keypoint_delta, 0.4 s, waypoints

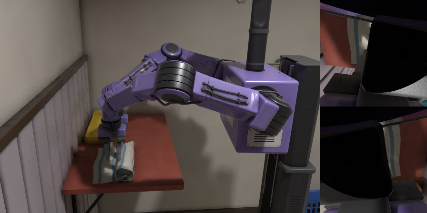R -171 509 1047, 1 100 -8, -100 0 -6, 29. L -166 509 955, 0 100 9, 100 -1 6, 29. Base. Camera 1356, 0 31 95, 100 -1 0

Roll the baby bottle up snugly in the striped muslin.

R541499502498501501498501501 L541500503500500499500500499
